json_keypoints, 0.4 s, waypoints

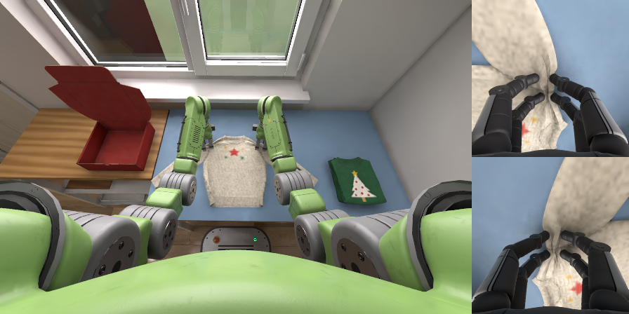R 561 -126 16, 0 0 -100, -99 17 0, 17, tips 18 -8 146, 18 24 146, -18 24 147, -18 -8 147. L 561 141 16, 0 0 -100, 98 18 0, 15, tips 18 6 147, 18 -25 146, -18 -17 147, -18 8 147. Base. Head 0 62. Camera 96 0 746, 47 0 -88, 0 -100 0
{"right": {"points": [560.9, -126.4, 136.1, 578.7, -129.0, 16.0, 542.7, -122.8, 16.1], "thumb": [18.4, -8.0, 146.5], "index": [18.4, 24.5, 146.4], "middle": [-18.4, 23.7, 146.7], "ring": [-18.4, -8.1, 146.7]}, "left": {"points": [561.3, 141.8, 136.3, 578.4, 144.5, 16.2, 543.9, 138.2, 16.3], "thumb": [18.4, 5.6, 146.6], "index": [18.4, -25.5, 146.3], "middle": [-18.4, -16.8, 147.1], "ring": [-18.4, 8.0, 146.7]}, "base": [0.0, 0.0, 0.000], "head": [0.000, 1.082]}

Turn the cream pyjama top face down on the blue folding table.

{"right": {"points": [560.5, -125.9, 132.1, 573.7, -128.0, 12.1, 547.7, -123.8, 12.0], "thumb": [18.4, 0.2, 145.5], "index": [18.4, 20.2, 146.2], "middle": [-18.4, 18.9, 145.8], "ring": [-18.4, 1.2, 145.0]}, "left": {"points": [560.3, 141.9, 133.6, 573.5, 143.4, 13.6, 547.9, 139.1, 13.6], "thumb": [18.4, -1.7, 145.2], "index": [18.4, -21.2, 145.3], "middle": [-18.4, -11.0, 145.0], "ring": [-18.4, -1.3, 144.2]}, "base": [-0.2, -0.2, 0.001]}
